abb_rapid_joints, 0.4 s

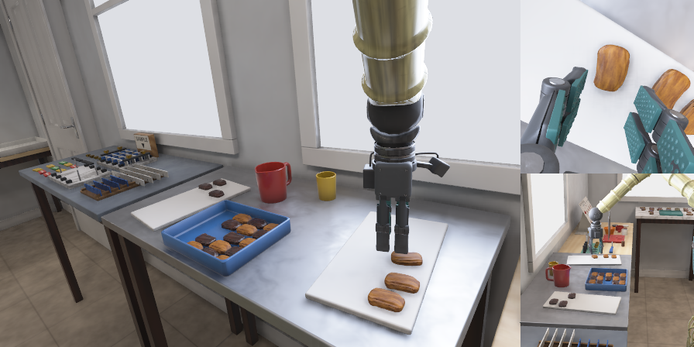R joints 133 46 12 98 -58 -48 -91, 720 -496 66, 0 1 -100, -94 -34 0, 50. Torso joints 712. Base. Camera 193 -710 391, 67 68 -32, 68 -73 -12
MoveAbsJ [133.4,46.3,12.3,98.3,-58.4,-48.0,-90.9], vmax, fine, tool0;
g_MoveTo 50.4;
Set_torso [711.6];
Set_base [0.0,0.0,0.0];

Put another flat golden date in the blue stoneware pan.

MoveAbsJ [131.8,47.3,12.5,96.0,-59.1,-47.5,-94.7], vmax, fine, tool0;
Set_base [0.1,0.0,0.0];
